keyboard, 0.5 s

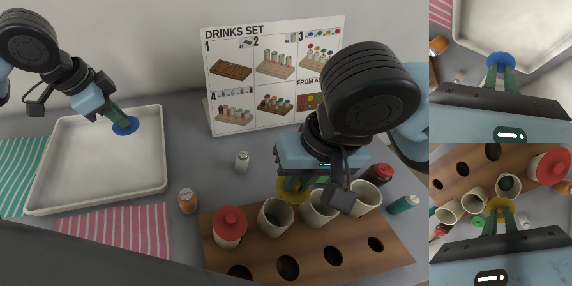R 148 333 166, 0 100 0, -100 0 -1, 16. L -218 338 336, 28 95 16, -46 -1 89, 17. Base. Head 12 52. Camera 488, 0 79 62, 100 0 0

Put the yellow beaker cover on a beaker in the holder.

R> a21 f17 s30 q3 x3 L> x3
